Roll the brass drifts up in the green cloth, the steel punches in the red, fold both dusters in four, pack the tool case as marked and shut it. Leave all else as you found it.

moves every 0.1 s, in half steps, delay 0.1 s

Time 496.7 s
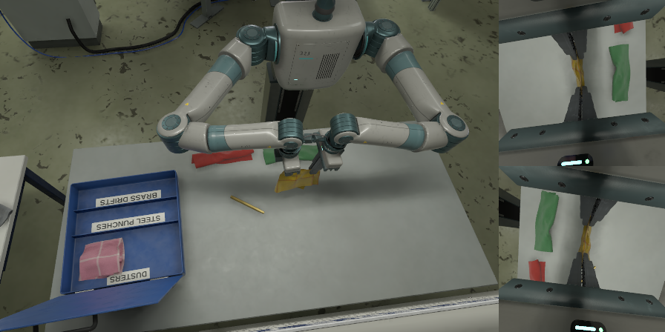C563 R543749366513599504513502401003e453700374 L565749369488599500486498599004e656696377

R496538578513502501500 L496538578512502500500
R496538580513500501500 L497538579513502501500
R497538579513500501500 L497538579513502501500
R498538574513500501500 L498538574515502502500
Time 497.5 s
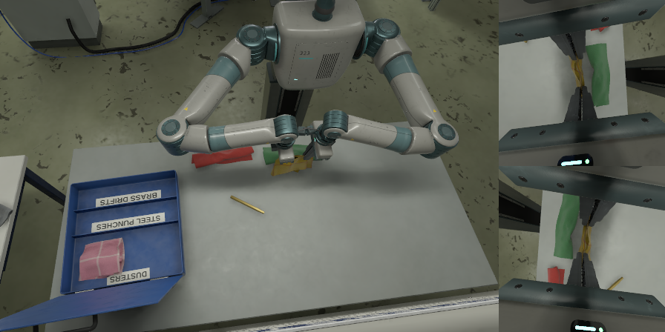C563 R542762386512598519512517402003e450710377 L564762389488598515488484598004e655708377

R503538499518500501500 L503538499518500501500
R504534484513500501500 L504534484515500502500
R506530473511500501500 L506530473512500502500
R506528469511500501500 L506526469511500501500
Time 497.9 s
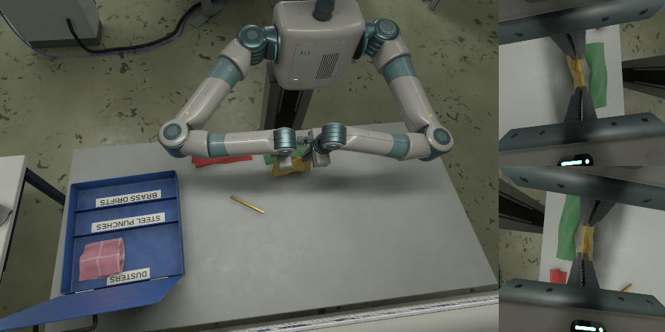C563 R542768385512596527512526404003e451714377 L564767387487596524488474596004e656713378

R505526466511500501500 L507526467511500501500
R505524466509500500500 L508524465509500500500
R506524464507502499500 L506524464507500499500
R506524464506502501500 L507524463507500499500
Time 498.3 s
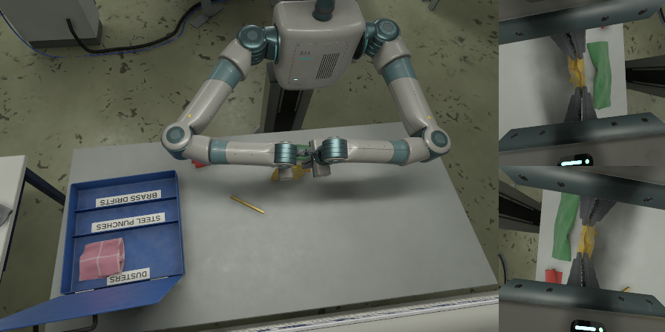C563 R542772380511594532512531406003e453717376 L564771382487595529488469594004e656716379

R507524463506500501500 L507524463
R507522463506500501500 L507524463506500501500
R507522463506500501500e519506490 L507522463506500501500
R507522463504500500500 L507522463506500501500
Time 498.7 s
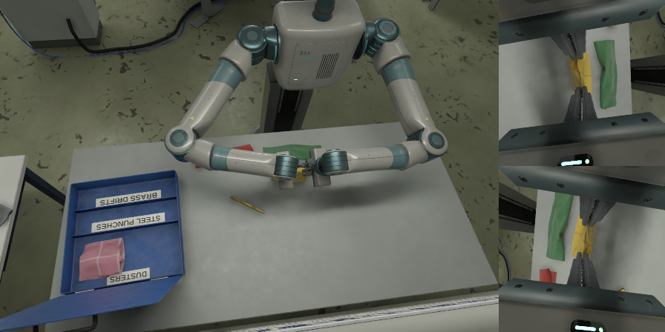C563 R543776374511593536512535407003e455719375 L565775376487594533488466593004e655719379

R505524462504500500500 L506522464504500500500
R504522463504500500500 L506524464504500500500
R505522466504500500500 L505522466504500500500
R507522467 L507522467
